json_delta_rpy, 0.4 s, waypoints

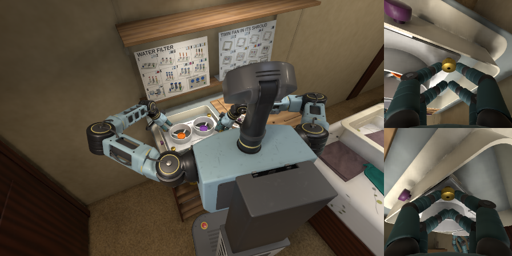R 431 -48 74, 22 39 -90, -87 49 0, 17, tips 19 -17 131, 19 17 131, -19 7 127, -19 -5 127. L 537 242 74, 21 -32 -92, 83 56 0, 18, tips 18 18 131, 19 -16 130, -19 -8 128, -19 8 128. Base. Camera -240 205 828, 69 -10 -72, -20 -98 -6

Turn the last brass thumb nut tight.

{"right": {"position": {"x": -0.2, "y": 0.1, "z": 0.1}, "grip": 0.02, "thumb": {"thumb_x": 0.0, "thumb_y": 12.9, "thumb_z": -4.8}, "index": {"index_x": 0.0, "index_y": -20.9, "index_z": -9.0}, "middle": {"middle_x": 0.0, "middle_y": -8.8, "middle_z": -3.6}, "ring": {"ring_x": 0.0, "ring_y": 8.6, "ring_z": -4.2}}, "left": {"position": {"x": -11.7, "y": -0.5, "z": 2.5}, "rotation": {"roll": -6.0, "pitch": -3.7, "yaw": -43.4}, "grip": 0.02, "thumb": {"thumb_x": 0.0, "thumb_y": -15.0, "thumb_z": -5.0}, "index": {"index_x": 0.0, "index_y": 19.0, "index_z": -8.0}, "middle": {"middle_x": 0.0, "middle_y": 11.0, "middle_z": -5.0}, "ring": {"ring_x": 0.0, "ring_y": -11.0, "ring_z": -5.0}}}
